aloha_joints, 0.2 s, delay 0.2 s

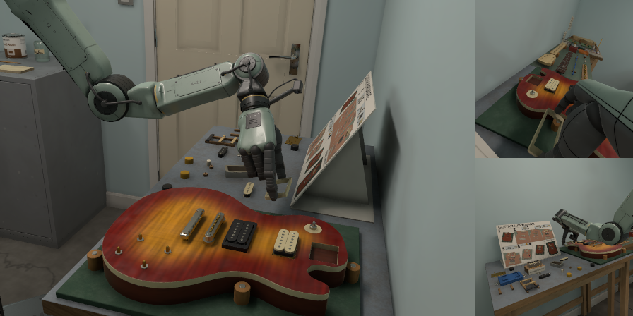R joints 36 29 82 -41 -95 95, 513 -497 95, 23 -27 -94, -70 -71 3, 58, tips 20 3 149, 19 107 150, 8 54 77, -14 51 68. Torso joints 693. Base. Camera 8 -1155 498, 48 79 -39, 86 -50 5
[0.637, 0.513, 1.424, -0.722, -1.658, 1.658, 0.51, 0.020, 0.003, 0.149, 0.019, 0.107, 0.150, 0.008, 0.054, 0.077, -0.014, 0.051, 0.068, 0.693, 0.000, 0.000, 0.000]

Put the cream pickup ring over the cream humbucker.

[0.806, 0.627, 1.277, -0.704, -1.583, 1.511, 0.38, 0.020, 0.011, 0.149, 0.020, 0.098, 0.150, 0.008, 0.054, 0.077, -0.014, 0.051, 0.068, 0.693, 0.000, 0.000, 0.000]
